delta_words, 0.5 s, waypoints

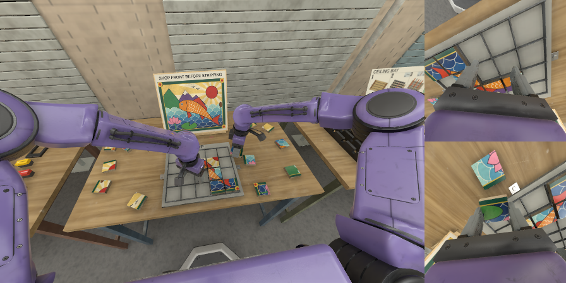R 119 538 423, 0 100 0, -29 0 -96, 55. L -81 543 285, 1 100 1, -91 0 42, 70. Base. Camera 606, 0 75 66, 100 0 0

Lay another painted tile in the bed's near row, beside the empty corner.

R left 130 up 1 near 108 cw 38 close 9 L left 167 down 3 near 61 cw 60 B500500500
